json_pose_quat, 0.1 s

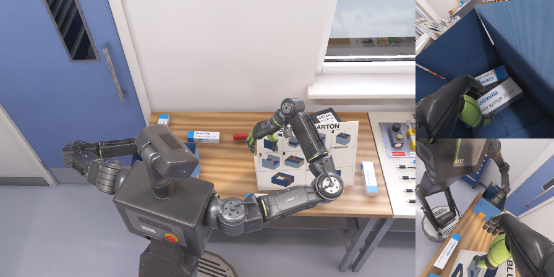R 391 -219 1136, -8 -9 -99, -27 96 -7, 64, tips 15 7 125, 21 86 125, 4 86 125, -12 86 122, -28 89 109. L 312 159 861, -9 2 -100, -27 96 5, 39, tips 14 -18 124, 21 -71 125, 4 -71 125, -13 -71 122, -28 -69 109. Base. Camera -472 -417 2331, 55 28 -79, 36 -93 -7
{"right": {"position": [0.391, -0.219, 1.136], "rotation": [0.045, 0.137, -0.989, 0.042], "gripper": 0.064, "thumb": [0.015, 0.007, 0.125], "index": [0.021, 0.086, 0.125], "middle": [0.004, 0.086, 0.125], "ring": [-0.012, 0.086, 0.122], "little": [-0.028, 0.089, 0.109]}, "left": {"position": [0.312, 0.159, 0.861], "rotation": [0.044, 0.137, -0.989, -0.018], "gripper": 0.039, "thumb": [0.014, -0.018, 0.124], "index": [0.021, -0.071, 0.125], "middle": [0.004, -0.071, 0.125], "ring": [-0.013, -0.071, 0.122], "little": [-0.028, -0.069, 0.109]}, "base": [0.000, 0.000, 0.000]}

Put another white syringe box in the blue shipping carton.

{"right": {"little": [-0.027, 0.088, 0.109]}, "left": {"position": [0.311, 0.159, 0.859], "rotation": [0.045, 0.138, -0.989, -0.018], "gripper": 0.040, "thumb": [0.014, -0.016, 0.124], "index": [0.021, -0.073, 0.125], "middle": [0.004, -0.073, 0.125], "ring": [-0.012, -0.073, 0.122], "little": [-0.028, -0.071, 0.109]}}
